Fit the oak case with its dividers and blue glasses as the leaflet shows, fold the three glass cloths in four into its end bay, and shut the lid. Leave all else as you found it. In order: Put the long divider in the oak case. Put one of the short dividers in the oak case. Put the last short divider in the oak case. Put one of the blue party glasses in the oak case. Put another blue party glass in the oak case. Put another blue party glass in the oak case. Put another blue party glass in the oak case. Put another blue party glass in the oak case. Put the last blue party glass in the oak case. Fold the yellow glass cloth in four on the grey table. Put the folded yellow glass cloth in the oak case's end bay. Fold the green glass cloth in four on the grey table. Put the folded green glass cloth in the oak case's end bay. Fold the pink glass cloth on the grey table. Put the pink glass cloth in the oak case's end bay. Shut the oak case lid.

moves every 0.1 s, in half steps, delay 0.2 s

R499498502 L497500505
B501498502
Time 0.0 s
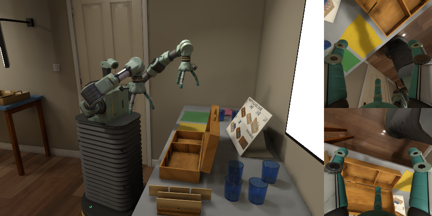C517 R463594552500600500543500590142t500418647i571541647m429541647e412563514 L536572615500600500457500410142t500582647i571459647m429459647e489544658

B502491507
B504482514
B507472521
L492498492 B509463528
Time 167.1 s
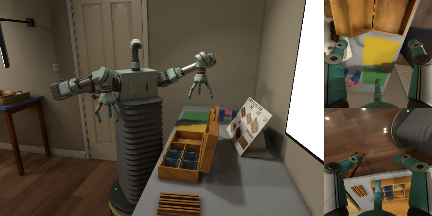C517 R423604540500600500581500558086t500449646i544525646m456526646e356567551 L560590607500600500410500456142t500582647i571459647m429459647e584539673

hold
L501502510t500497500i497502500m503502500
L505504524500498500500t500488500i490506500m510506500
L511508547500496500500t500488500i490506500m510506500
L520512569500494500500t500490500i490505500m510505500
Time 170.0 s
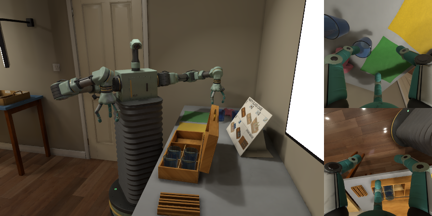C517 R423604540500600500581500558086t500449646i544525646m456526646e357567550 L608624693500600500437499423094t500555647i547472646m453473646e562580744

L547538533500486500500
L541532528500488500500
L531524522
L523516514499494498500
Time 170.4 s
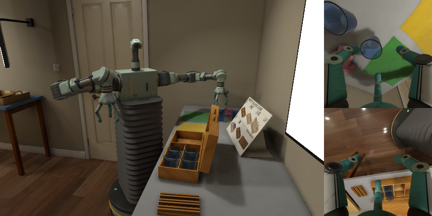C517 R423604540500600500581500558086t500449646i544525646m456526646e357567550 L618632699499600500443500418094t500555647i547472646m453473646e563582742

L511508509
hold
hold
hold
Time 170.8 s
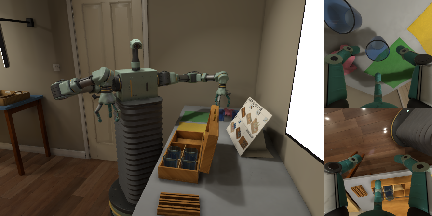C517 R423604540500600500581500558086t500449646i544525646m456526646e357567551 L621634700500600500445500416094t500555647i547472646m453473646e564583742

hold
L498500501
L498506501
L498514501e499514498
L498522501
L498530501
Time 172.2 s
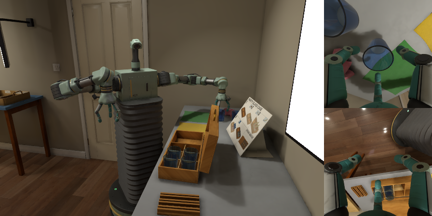C517 R423604540500600500581500558086t500449646i544525646m456526646e357567551 L621646701500600500446500416094t500555647i547472646m453473646e563588741

hold
hold
hold
Lt500492499i493504500m508505500
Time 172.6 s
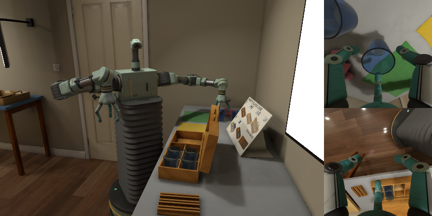C517 R423604540500600500581500558086t500449646i544525646m456526646e357567551 L621649701500600500446500416094t500555647i547472646m453473646e563589741

Lt500488499i489506500m511506500
Lt500489500i490506500m511506500
Lt500488500i490506500m510506500
Lt500499500i498501500m502501500
Lt500492499i490506498m510506498
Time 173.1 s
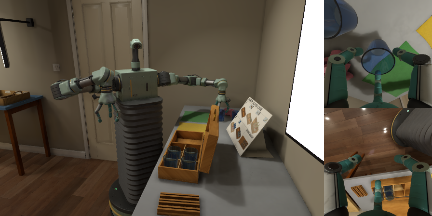C517 R423604540500600500581500558086t500449646i544525646m456526646e357567551 L621649701500600500445500416074t500545646i539477646m462478646e563589741

Lt500484496i480512494m520512494
Lt500480495i476514492m524515492
hold
Lm523513492
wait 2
L498494501
L498488501
L498480501
L498470499502500499500
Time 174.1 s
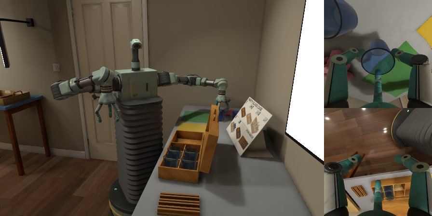C517 R423604540500600500581500558086t500449646i544525646m456526646e357567551 L621648701500600500446500416067t500543646i536479646m465479646e563589741

L492462494
L485452485502504499500
L475446470500508500500e504486499
L462442453500512500500
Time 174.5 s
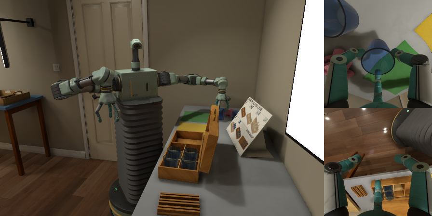C517 R423604540500600500581500558086t500449646i544525646m456526646e357567551 L620644700500600501445501416067t500543646i536479646m465479646e563587741

L450440435500514500500
L441440423500516500500
L435438417500518500500e523482479
L432440413500520500500e525486476
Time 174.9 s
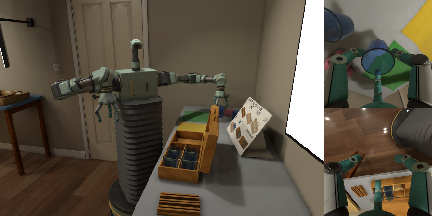C517 R423604540500600500581500558086t500449646i544525646m456526646e357567551 L614635691501600501440501420067t500543646i536479646m465479646e565584741

L430442414500520500500e531486468
L427448412500520500500e533486464
L423460412499522502500
L419470413499522502500
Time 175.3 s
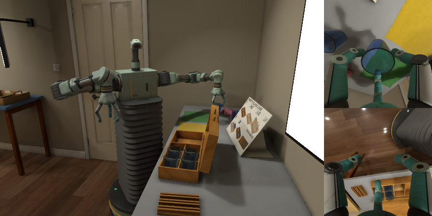C517 R423604540500600500581500558086t500449646i544525646m456526646e357567551 L604627677501600501431501427067t500543646i536479646m465479646e568582737

L415480412499522502500
L413484412500522500500
L411488413500522500500
L411488413500522500500
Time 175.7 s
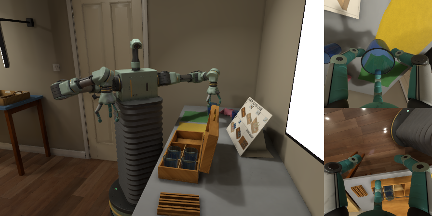C517 R423604540500600500581500558086t500449646i544525646m456526646e357567551 L591623663500600501423501436067t500543646i536479646m465479646e574579730

L413490412498522501500
L412490410498522501500
L412490410498522501500
L411490413501522502500
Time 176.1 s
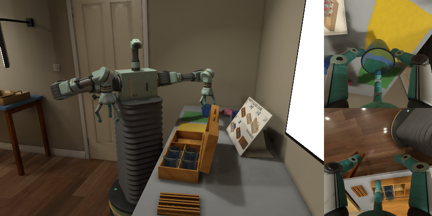C517 R423604540500600500581500558086t500449646i544525646m456526646e357567551 L577622649501600501416501446067t500543646i536479646m465479646e581575718

L411490413501522502500
L413490412501522502500e535452374
L414490410498522501500
L418490409498522501500
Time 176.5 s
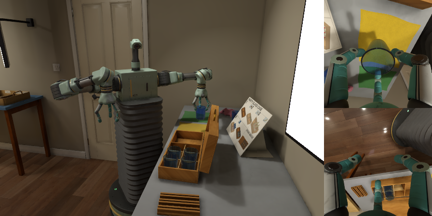C517 R423604540500600500581500558086t500449646i544525646m456526646e357567551 L566621637501600501411501455067t500543646i536479646m465479646e587570705

L427490404498522501500
L436490400498522501500
L449492392498522501500
L460494387498520501500
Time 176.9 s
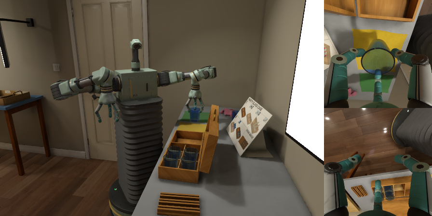C517 R423604540500600500581500558086t500449646i544525646m456526646e356567551 L552620620501600501405501467067t500543646i536479646m465479646e590562679

L467494383500520500500
L471494382500520500500
L471494382500520500500
L471494382498520501500
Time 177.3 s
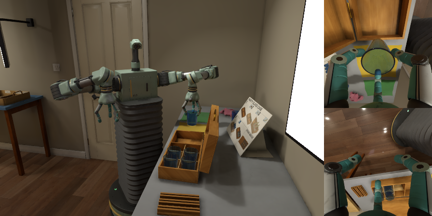C517 R423604540500600500581500558086t500449646i544525646m456526646e356567551 L547620604501600501403501477067t500543646i536479646m465479646e589560663

L471494382498520501500
L473494383498520501500
L476496386498518501500i477514492m523514492
L481496389498514501500
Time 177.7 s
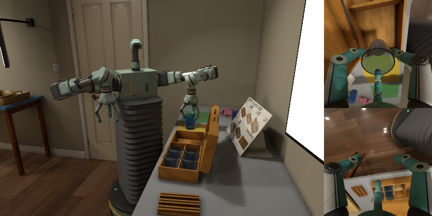C517 R423605540500600500581500558086t500449646i544525646m456526646e356567551 L542620585500600501401501488067t500543646i536479646m465479646e583558644

L487496396498510501500
L495494402498506499500
L501496406
L503496408
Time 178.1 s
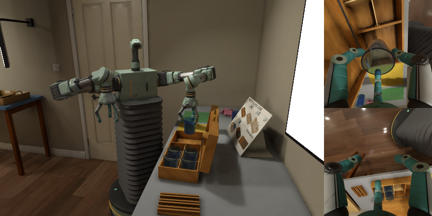C517 R423605540500600500581500558086t500449646i544525646m456526646e356567551 L539620567500600501400500495067t500543646i536479646m465479646e576557629

L504496410
L503498414
L503502422
L502508435
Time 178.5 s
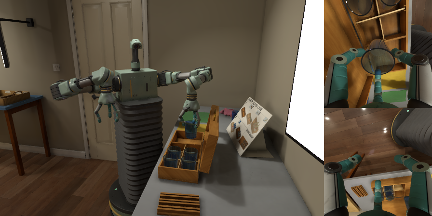C517 R423605540500600500581500558086t500449646i544525646m456526646e356567551 L539620551500600501400501496067t500543646i536479646m465479646e565556616

L503516453
L503526472
L503530489
L501532498
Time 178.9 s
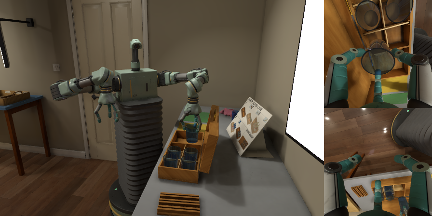C517 R422605540500600500581500558086t500449646i544525646m456526646e356567551 L540622541501600500400501496067t500543646i536479646m465479646e559558609

L501524502
L501516502
L499508504
hold
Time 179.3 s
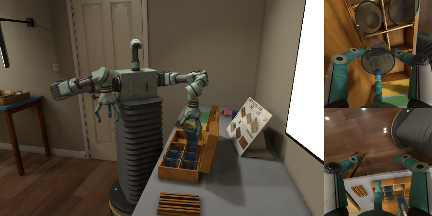C517 R423605540500600500581500558086t500449646i544525646m456526646e356567551 L540627540501600500400501496067t500543646i536479646m465479646e559561609

hold
L501496504
hold
hold
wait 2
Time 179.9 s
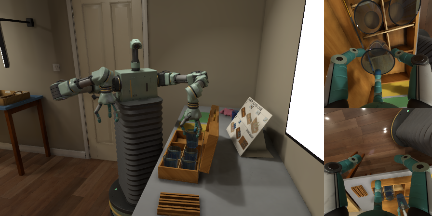C517 R423605540500600500581500558086t500449646i544525646m456526646e356567551 L540628540501600500400501496067t500543646i536479646m465479646e559562609

hold
L501496504
L504496505
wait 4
L499500504
L499506504
L499518504
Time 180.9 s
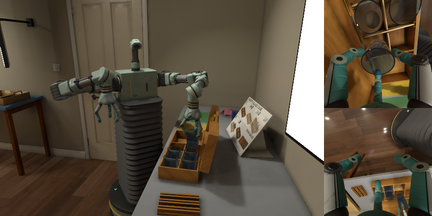C517 R423605540500600500581500558086t500449646i544525646m456526646e356567551 L540628541501600500400501496067t500543646i536479646m465479646e559562609

L502526506m522515492
L502534506501502502500
L502538506
L502540506
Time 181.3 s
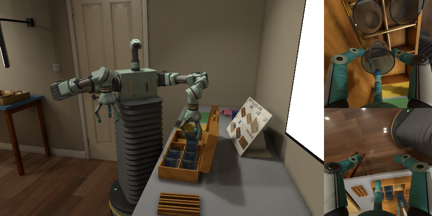C517 R423605540500600500581500558086t500449646i544525646m456526646e356567551 L540632541501600500400501496067t500543646i536479646m464480646e560564609

L502540506
L500538506
L499536504
L499530504
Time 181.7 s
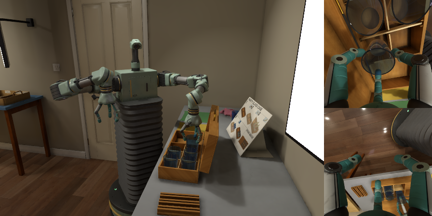C517 R423605540500600500581500558086t500449646i544525646m456526646e356567551 L540638541500600500400500497067t500543646i536479646m464480646e560568609

L501526504
L501518504
L501512504
L501510504
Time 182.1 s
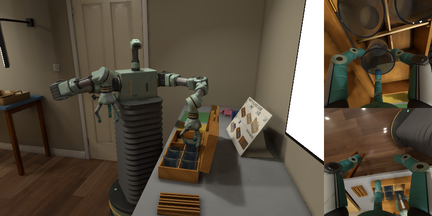C517 R423605540500600500581500558086t500449646i544525646m456526646e356567551 L540644541500600500400500497067t500543646i536479646m464480646e560572608

L501508504
L501508504
L499506502
L499504502
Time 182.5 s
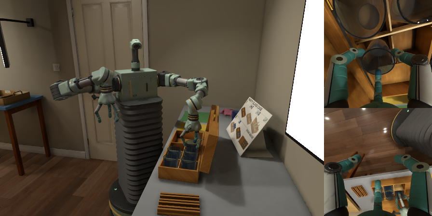C517 R423605540500600500581500558086t500449646i544525646m456526646e356567551 L540646541500600500400500497067t500543646i536479646m464480646e560573608

L499502502i478514493m523514492
L501502504
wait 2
Lt500490498i489507497m512507497
Lt500499500i499500500m500500501
